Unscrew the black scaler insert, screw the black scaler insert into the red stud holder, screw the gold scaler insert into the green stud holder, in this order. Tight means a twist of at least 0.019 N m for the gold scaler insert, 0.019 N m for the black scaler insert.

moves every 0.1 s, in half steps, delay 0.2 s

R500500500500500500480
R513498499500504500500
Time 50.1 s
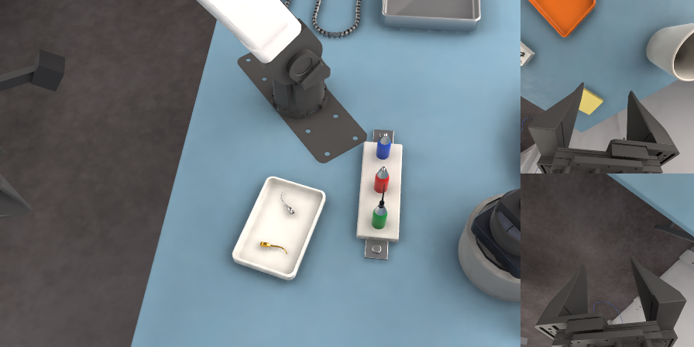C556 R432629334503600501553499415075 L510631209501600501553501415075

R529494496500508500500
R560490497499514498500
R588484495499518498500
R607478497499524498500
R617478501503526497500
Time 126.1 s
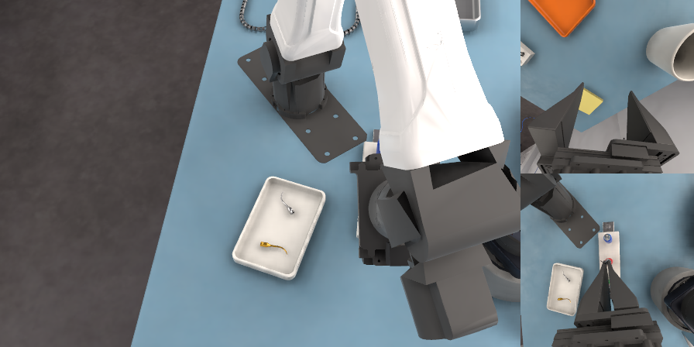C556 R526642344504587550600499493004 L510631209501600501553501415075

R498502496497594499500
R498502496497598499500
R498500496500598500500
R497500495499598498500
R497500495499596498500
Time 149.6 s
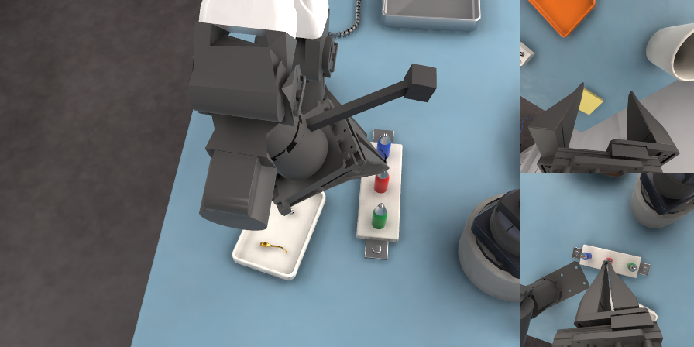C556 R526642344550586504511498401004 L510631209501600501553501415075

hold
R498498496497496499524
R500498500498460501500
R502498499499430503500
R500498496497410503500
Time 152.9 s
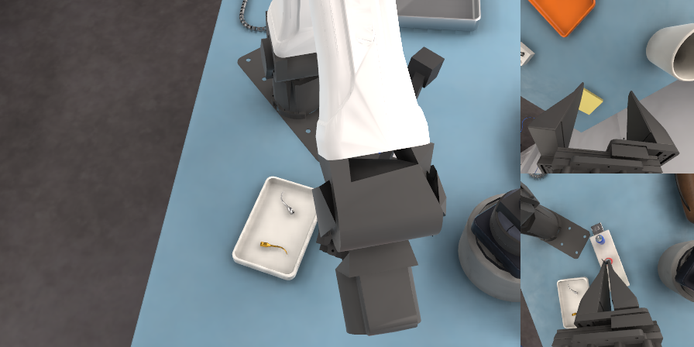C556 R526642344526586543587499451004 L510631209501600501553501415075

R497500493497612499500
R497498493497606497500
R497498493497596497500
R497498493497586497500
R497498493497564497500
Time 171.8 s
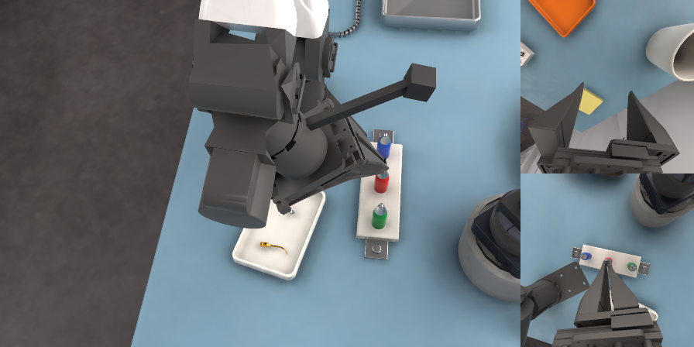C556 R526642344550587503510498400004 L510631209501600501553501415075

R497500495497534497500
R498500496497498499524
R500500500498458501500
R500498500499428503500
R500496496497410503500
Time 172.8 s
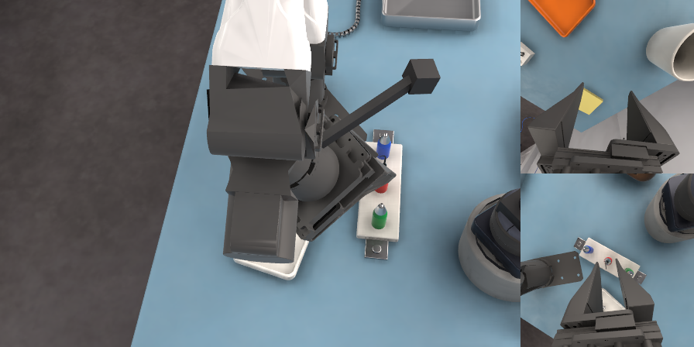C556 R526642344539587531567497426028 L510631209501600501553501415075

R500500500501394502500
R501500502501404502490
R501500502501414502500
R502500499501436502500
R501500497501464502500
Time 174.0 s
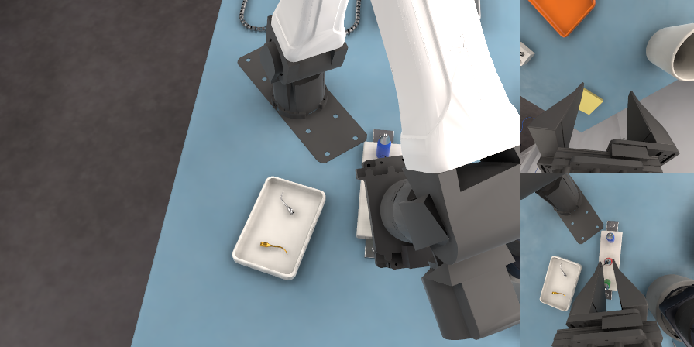C556 R526643344496587549599498513018 L510631209501600501553501415075

hold
R499500498501514502500
R499500498500544500500
R499500498500574500500
R498500496497592499500
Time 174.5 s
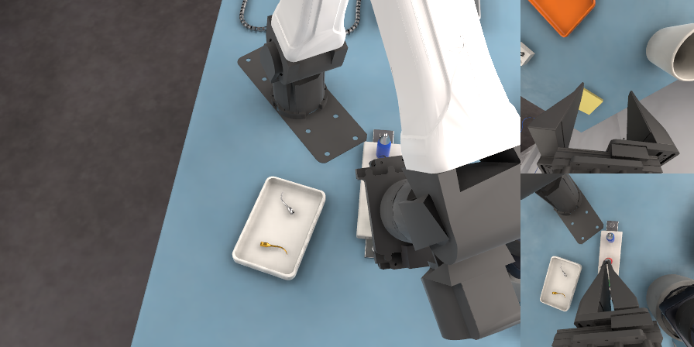C556 R526643344498587549600498507004 L510631209501600501553501415075

R498500496497600499500
R498500496497606499500
R497500495499612498500
R497500495498612496500
R497498495497610497500
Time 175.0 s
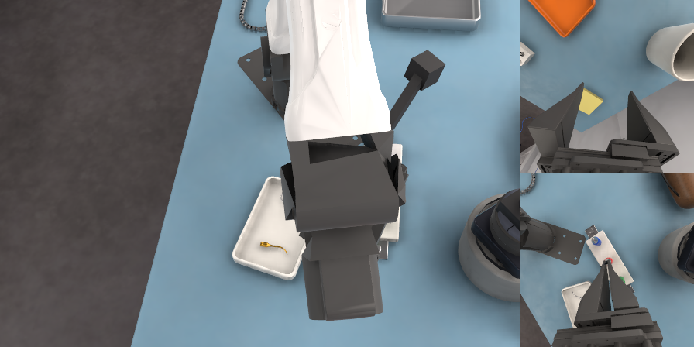C556 R526642344533587537576498435004 L510631209501600501553501415075

R497498495497604499500
R497498495497596497500
R497498495497584497500
R497500495497562497500
R499500494497534497500
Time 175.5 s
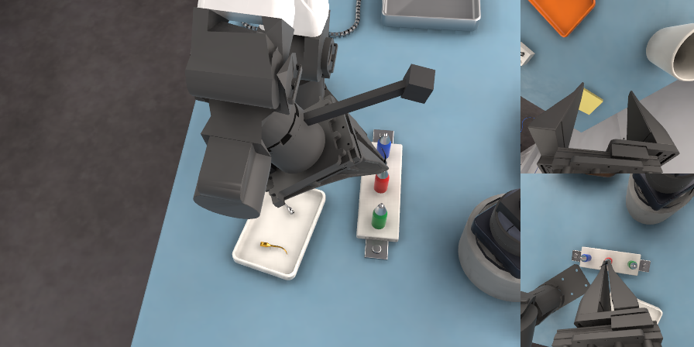C556 R526642344551586500503498400004 L510631209501600501553501415075

R500500496499498498524
R502500499498460501500
R500500500499430503500
R499498498497410503500
R500498496497400503500
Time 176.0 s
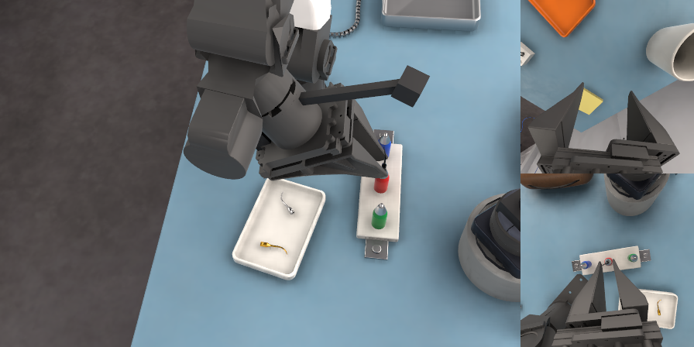C556 R526642344552586498499498400028 L510631209501600501553501415075

R500500496499394503500
R499502498501390502500
R500502500501386502500
R501502502501388502500
R501500502501394502500
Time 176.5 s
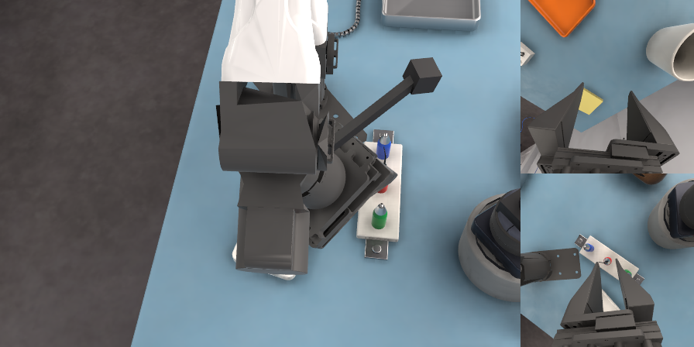C556 R526642344536587535573497432028 L510631209501600501553501415075

R501500502501404502490
R500500500501414502500
R500500500501436502500
R499500498501466502500
R500500500501486502500
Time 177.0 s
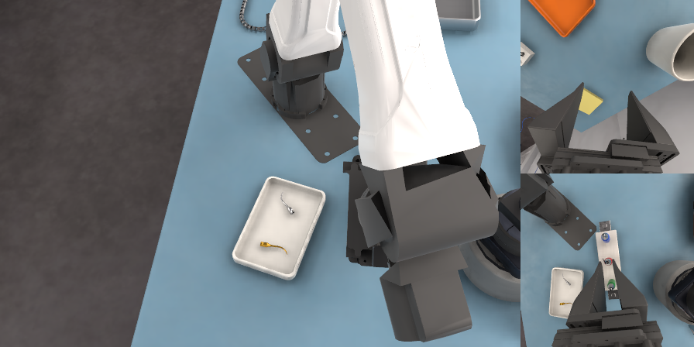C556 R526643344501587549600497503018 L510631209501600501553501415075

hold
hold
hold
R499500498500496500482
hold
hold
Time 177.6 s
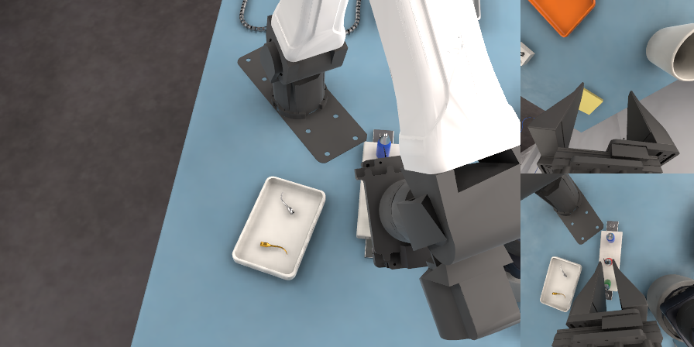C556 R526643344496587549599497512016 L510631209501600501553501415075

R497500497501498502500
R498500496501514502500
R499500498499544503500
R500500496498574501500
R500500496497592499500
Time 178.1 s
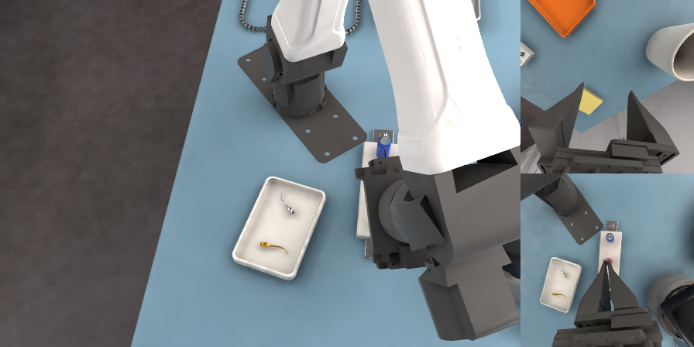C556 R526643344500587550600498502004 L510631209501600501553501415075

R500500496497598499500
R497500495497606499500
R497500495497610497500
R497498495497614497500
R497498495497612497500
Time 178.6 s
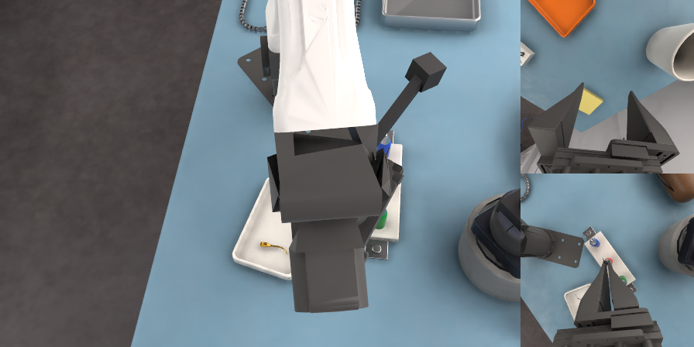C556 R526643344537586534571498429004 L510631209501600501553501415075

R497498493497604497500
R497498493498596496500
R497498493498584496500
R497500493497562497500
R497500495497536499500
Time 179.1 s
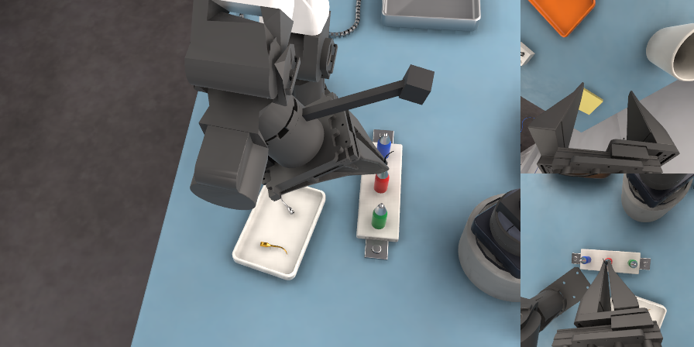C556 R526642344551586494492498400004 L510631209501600501553501415075

R498500496498498501524
R500500500498460501500
R500498500497428503500
R498498496497410503500
R498500496497400503500
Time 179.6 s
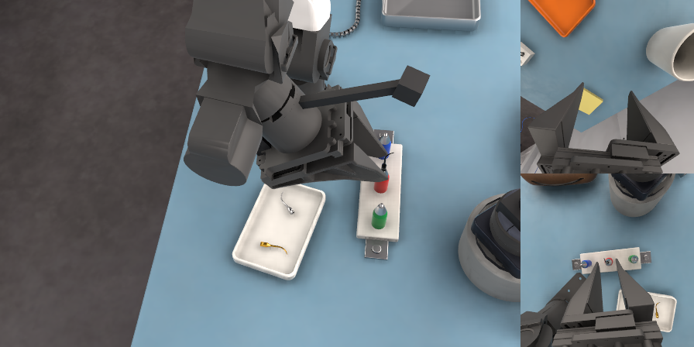C556 R526642344552586501506498400028 L510631209501600501553501415075

R499502498499394503500
R500500500499388503500
R500500500502386504500
R501502502502388504500
R503502501501392502500
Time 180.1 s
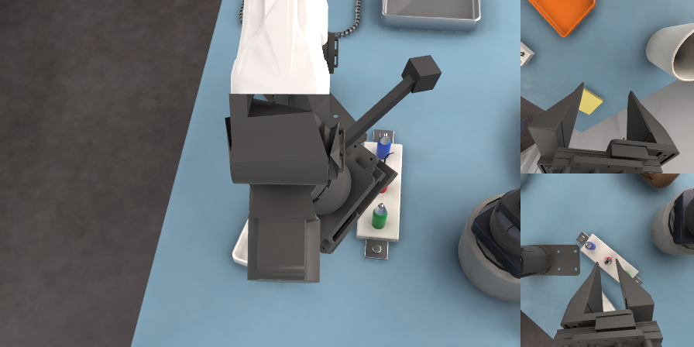C556 R526642344533587537579497439028 L510631209501600501553501415075

R501500502501404502490
R500500500501416502500
R500500500501438502500
R499500498501464502500
hold
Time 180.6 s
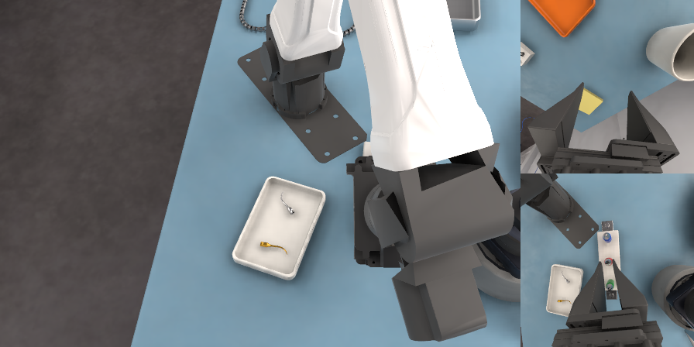C556 R526643344499587549600498507018 L510631209501600501553501415075

hold
hold
hold
R499500498501496502482
hold
hold
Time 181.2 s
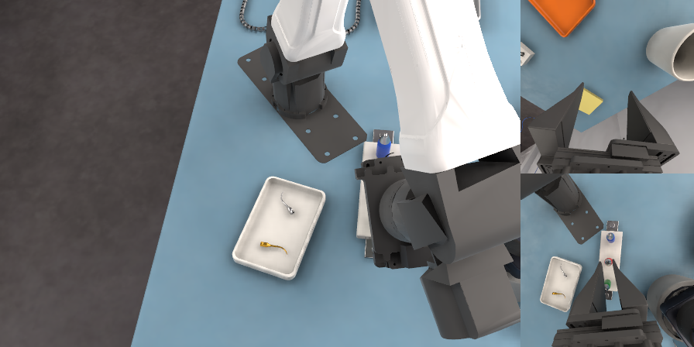C556 R526643344496587549599498512005 L510631209501600501553501415075

hold
R498500496500514500500
R498500496500544500500
R500500496500574500500
R500500496497592499500
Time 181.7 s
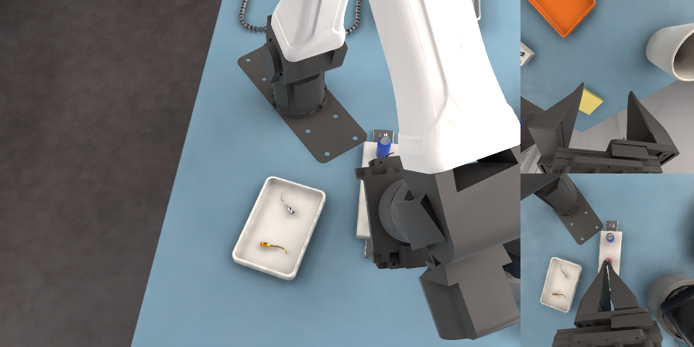C556 R526643344501587550600498502004 L510631209501600501553501415075

R499500494497600499500
R497500495497606499500
R497500495497612497500
R497498495497614497500
R497498495497608497500
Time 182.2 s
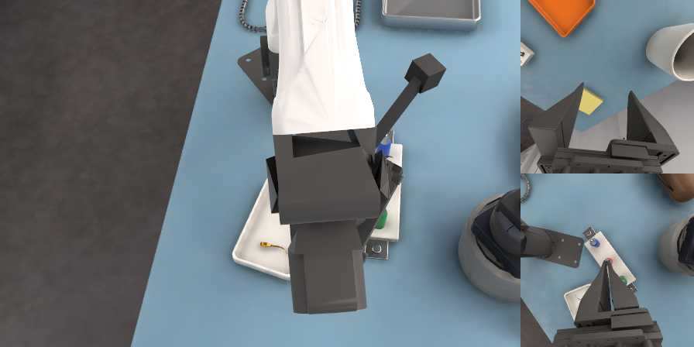C556 R526643344537586534570498429004 L510631209501600501553501415075

R497498493497604499500
R497498493497594499500
R497498495497586497500
R497500495497564497500
R497500495497536497500
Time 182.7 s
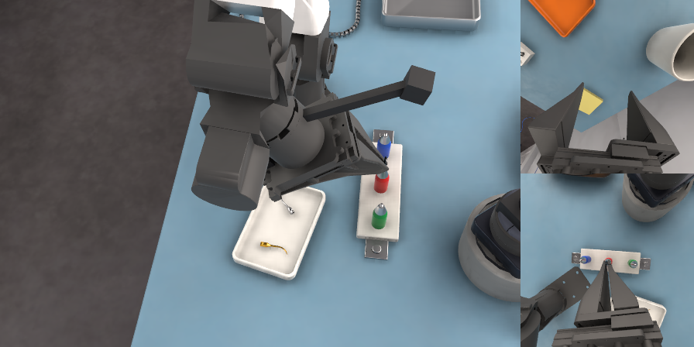C556 R526642344551586497498498400004 L510631209501600501553501415075

R498500496499498498524
R500498500498458501500
R500498500499428503500
R498498496497412503500
R500500496497402503500
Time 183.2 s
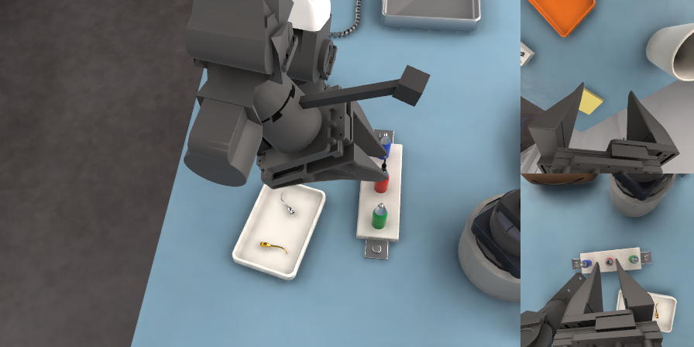C556 R526642344551586502507498400028 L510631209501600501553501415075

R499500498499394503500
R500500500501390502500
R500500500501386502500
R500502500501388502500
R500502500499394503500
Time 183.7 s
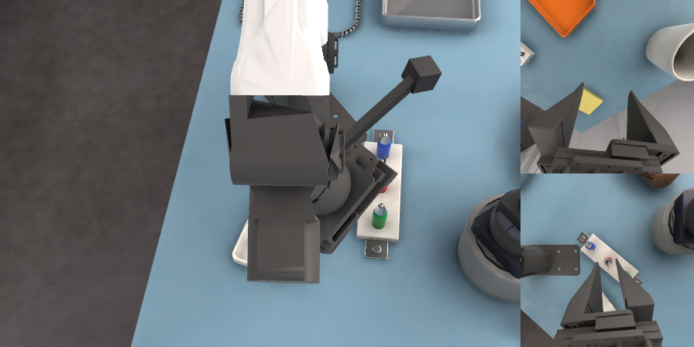C556 R526642344533587538579497439028 L510631209501600501553501415075

R500500500502402504490
R500500500501412502500
R500500500501436502500
R500500500501466502500
hold
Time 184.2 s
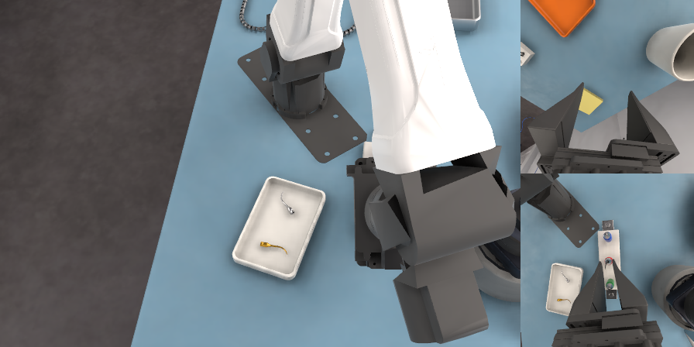C556 R526643344498587549600498508018 L510631209501600501553501415075

hold
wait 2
R498498496500496500482
hold
hold
R497500499501498502500
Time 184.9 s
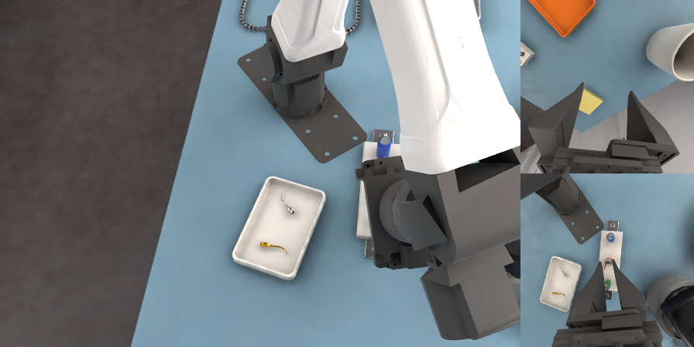C556 R526643344496587549599497513006 L510631209501600501553501415075

R498500496501514502500
R498500496499544503500
R500500496498574501500
R500500496497592499500
R500500496497598497500
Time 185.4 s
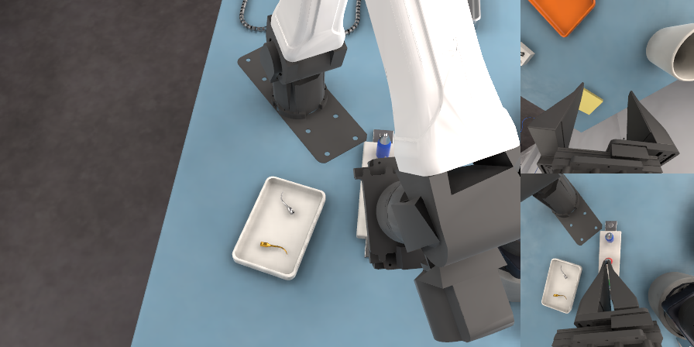C556 R526643344503587550600499496004 L510631209501600501553501415075

R498498496497606497500
R497498495497612497500
R497498495499614498500
R497498495498610496500
R497498495497606497500
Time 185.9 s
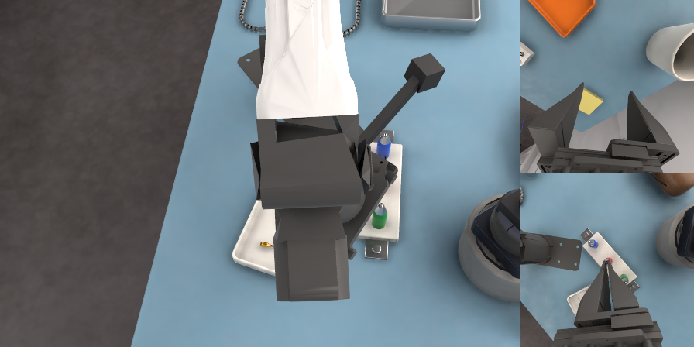C556 R526643344540587530564498423004 L510631209501600501553501415075

R497498495497596497500
R497498495497584497500
R497500495498564496500
R497500495497536497500
R498500496497498499524
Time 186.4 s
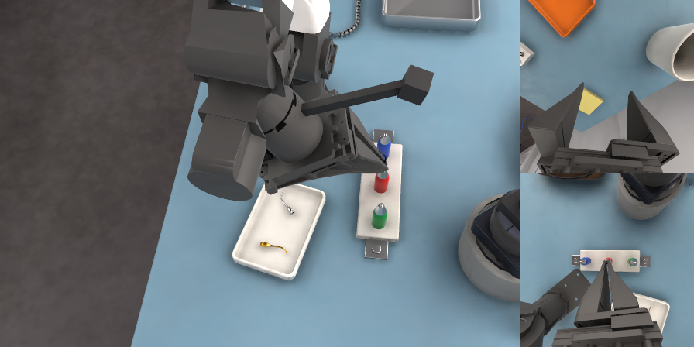C556 R525642344551586494492497400004 L510631209501600501553501415075

R500500500499458503500
R502498499499428503500
R500496496497412503500
R500500496497402503500
R499500498499394503500
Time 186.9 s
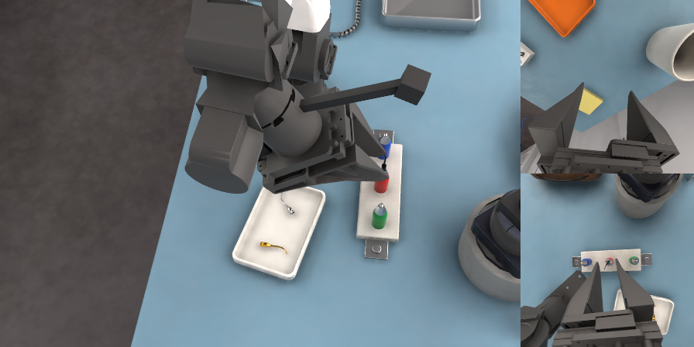C556 R526642344551586505514498401028 L510631209501600501553501415075

R499502498501388502500
R500502500501386502500
R500502500501388502500
R501500502501394502500
R500500500501402502490
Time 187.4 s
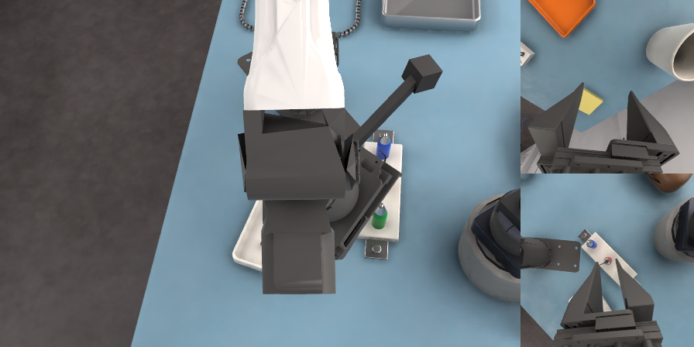C556 R526643344529587540584497447028 L510631209501600501553501415075

R500500500501414502500
R500500500501436502500
R502500499501464502500
hold
hold
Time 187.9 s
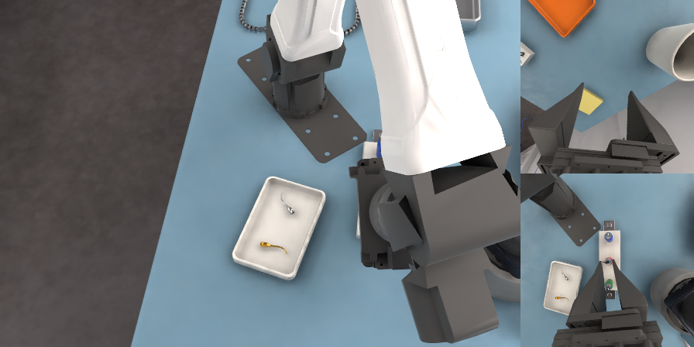C556 R526643344497587549599497510018 L510631209501600501553501415075

hold
hold
R498500496501498502482
hold
hold
hold
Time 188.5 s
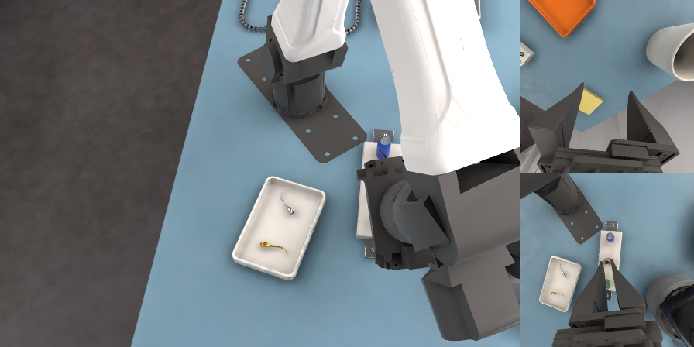C556 R526643344496587549599498512004 L510631209501600501553501415075

R499500498500514500500
R499500498498544501500
R499500498498574501500
R499500498497592499500
R498500496499600498500
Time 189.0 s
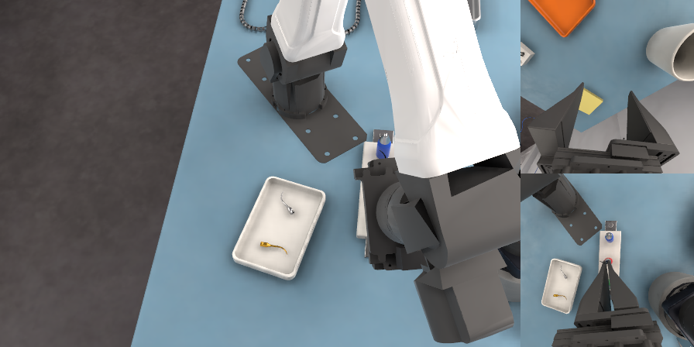C556 R526643344503587550600498496004 L510631209501600501553501415075

R498500496499608498500
R497500495499612498500
R497500495497614499500
R497498495497610497500
R497498495497606497500
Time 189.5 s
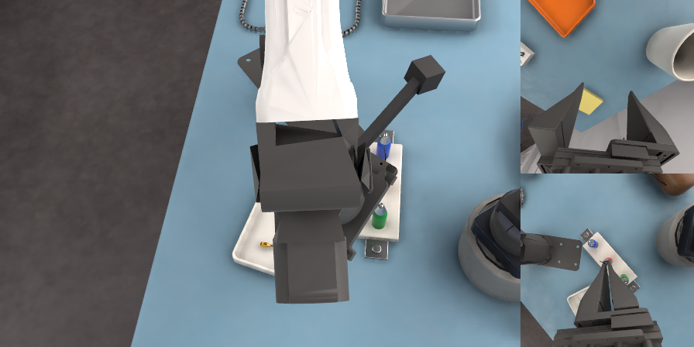C556 R526643344540586531564499423004 L510631209501600501553501415075

R497498495497596497500
R497498495497584497500
R497498495497562497500
R497500495497536497500
R498500496497498499524
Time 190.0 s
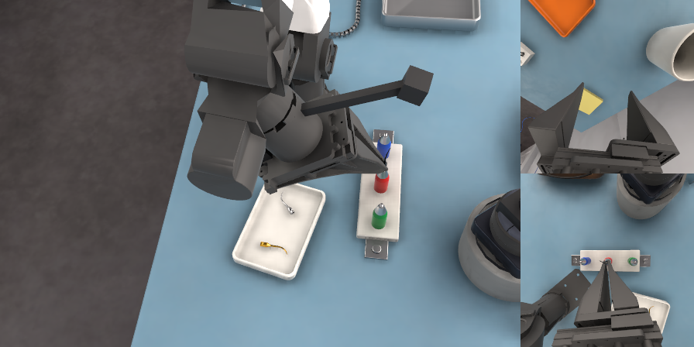C556 R525642344550586494492498400004 L510631209501600501553501415075

R500500500498458501500
R500498500499428503500
R500498496497412503500
R500500496497402503500
R499502498499394503500
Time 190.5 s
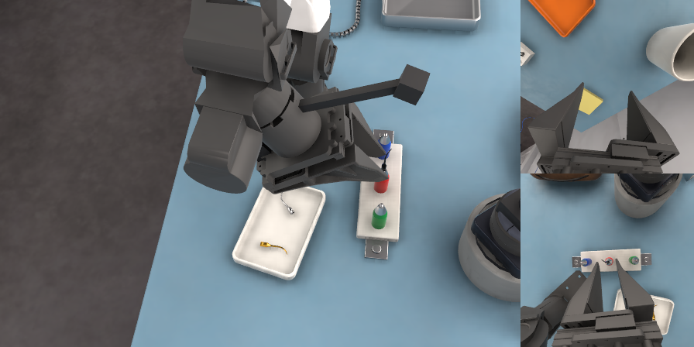C556 R526643344551586505514497401028 L510631209501600501553501415075

R500500500502388504500
R500500500502384504500
R502500499501388502500
R500502500501394502500
R501500502501404502490
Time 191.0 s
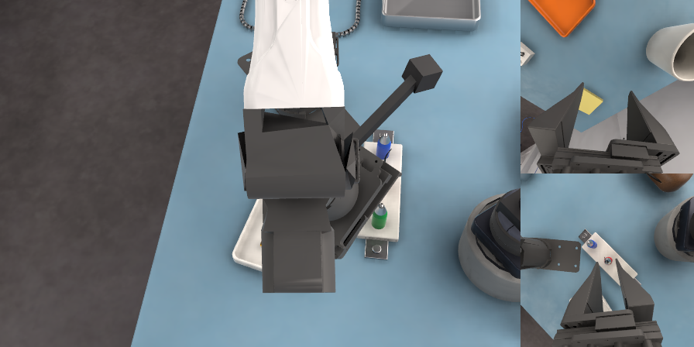C556 R526643344528587541585497447028 L510631209501600501553501415075

R501500502501414502500
R502500499501436502500
R502500499501464502500
hold
hold
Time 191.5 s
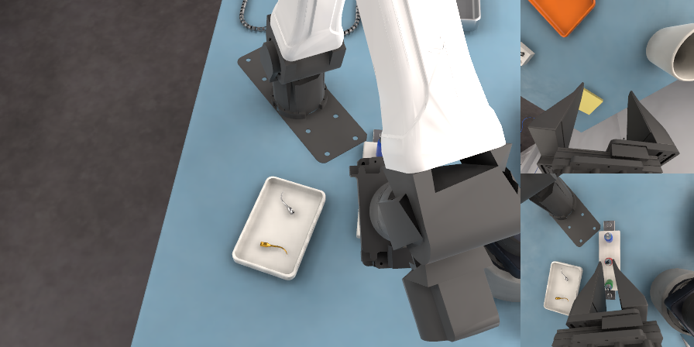C556 R526643344496587549599498511018 L510631209501600501553501415075

hold
hold
R497498497501496502482
hold
hold
R499500498
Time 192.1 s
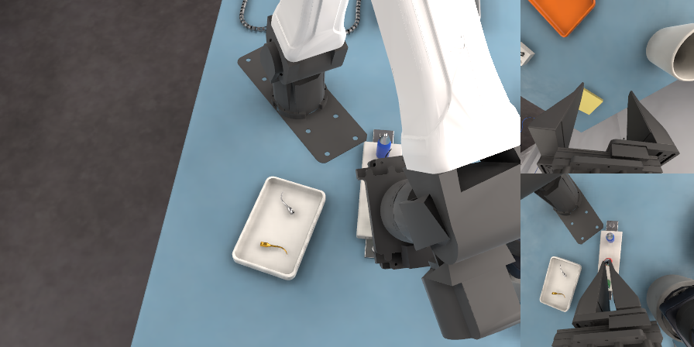C556 R526643344495587549599498513004 L510631209501600501553501415075

R499500498500514500500
R498500496500546500500
R498502496499574498500
R498502496497592499500
R498500496497600499500
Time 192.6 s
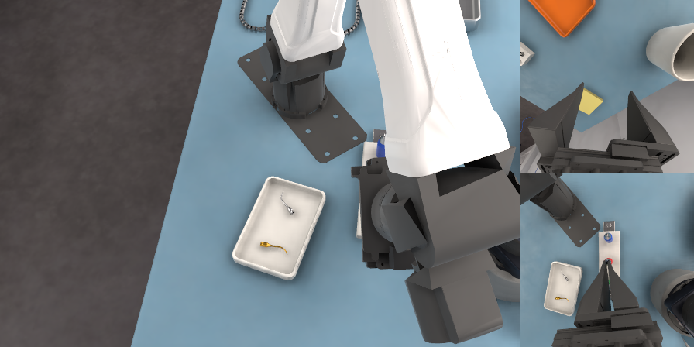C556 R526643344507586550599498488004 L510631209501600501553501415075

R497500495497606499500
R497500495497612499500
R497500495497612499500
R497500495497610499500
R496500495497604497500
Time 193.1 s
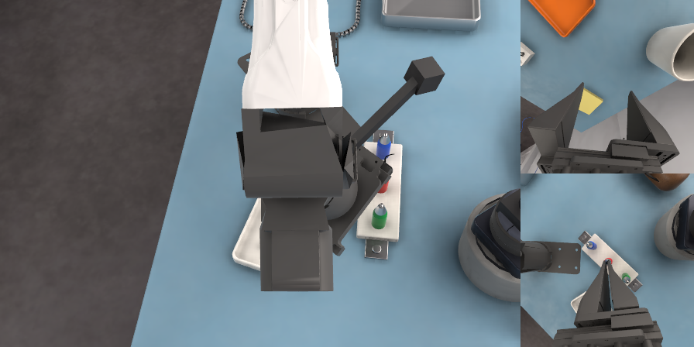C556 R526643344542586527556498417004 L510631209501600501553501415075

R496500495497596497500
R496500495497586497500
R497502495499564498500
R497502495499534498500
R498502496500496500524
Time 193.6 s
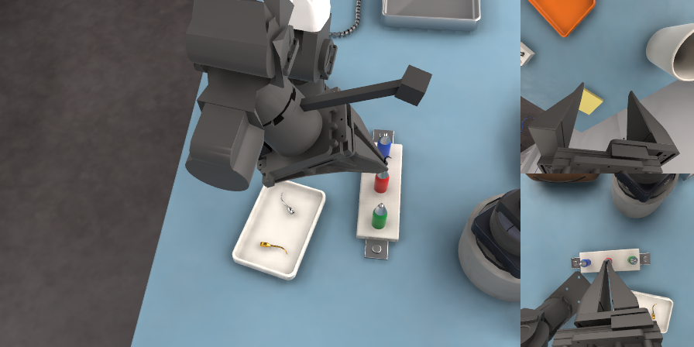C556 R525642344551586491487497401004 L510631209501600501553501415075

R498500501499458503500
R500500500497428503500
R498498496497412503500
R500500496497402503500
R501500497499394503500
